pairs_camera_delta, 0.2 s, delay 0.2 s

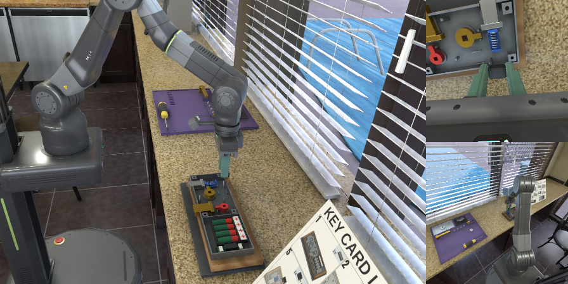R 29 76 1021, -5 86 51, -14 -51 85, 27. Base. Camera 1544, 5 -86 -51

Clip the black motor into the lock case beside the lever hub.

position x=-7 y=+29 z=-27 rotation rx=+0.1 ry=-3.5 rz=-1.7 grip=-26 | base forward=+0 left=+0 turn_left=+0.0
